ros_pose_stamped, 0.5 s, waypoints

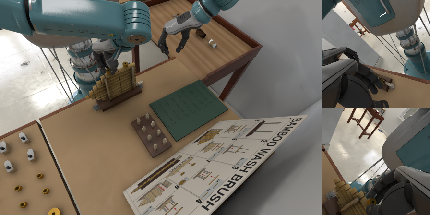R 396 -18 158, 0 0 -100, -96 -29 0, 10, tips 14 35 124, 24 60 125, 6 60 125. L 445 200 182, 0 1 -100, 50 87 0, 24, tips 15 -28 124, 24 -66 125, 6 -66 125. Base. Camera 802 -163 586, -39 39 -84, 60 80 9
right_pose: {position: {x: 0.3955, y: -0.0180, z: 0.1581}, orientation: {x: -0.805, y: 0.594, z: 0.000, w: 0.000}}
right_gripper: {position: 0.0100}
right_thumb: {thumb_x: 0.0142, thumb_y: 0.0347, thumb_z: 0.1240}
right_index: {index_x: 0.0242, index_y: 0.0598, index_z: 0.1251}
right_middle: {middle_x: 0.0063, middle_y: 0.0595, middle_z: 0.1248}
left_pose: {position: {x: 0.4450, y: 0.1997, z: 0.1823}, orientation: {x: -0.260, y: -0.966, z: -0.002, w: 0.002}}
left_gripper: {position: 0.0236}
left_thumb: {thumb_x: 0.0150, thumb_y: -0.0278, thumb_z: 0.1240}
left_index: {index_x: 0.0241, index_y: -0.0665, index_z: 0.1250}
left_middle: {middle_x: 0.0061, middle_y: -0.0663, middle_z: 0.1250}
base: {forward: 0.0000, left: 0.0000, turn_left: 0.000}

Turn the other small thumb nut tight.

right_pose: {position: {x: 0.3962, y: -0.0193, z: 0.1579}, orientation: {x: -0.363, y: 0.932, z: -0.003, w: 0.002}}
right_gripper: {position: 0.0000}
right_thumb: {thumb_x: 0.0169, thumb_y: 0.0448, thumb_z: 0.1219}
right_index: {index_x: 0.0232, index_y: 0.0545, index_z: 0.1233}
right_middle: {middle_x: 0.0062, middle_y: 0.0561, middle_z: 0.1233}
left_pose: {position: {x: 0.4448, y: 0.1991, z: 0.1825}, orientation: {x: -0.260, y: -0.966, z: -0.002, w: 0.002}}
left_gripper: {position: 0.0238}
left_thumb: {thumb_x: 0.0153, thumb_y: -0.0281, thumb_z: 0.1240}
left_index: {index_x: 0.0241, index_y: -0.0657, index_z: 0.1250}
left_middle: {middle_x: 0.0060, middle_y: -0.0660, middle_z: 0.1249}
base: {forward: -0.0001, left: 0.0000, turn_left: 0.000}
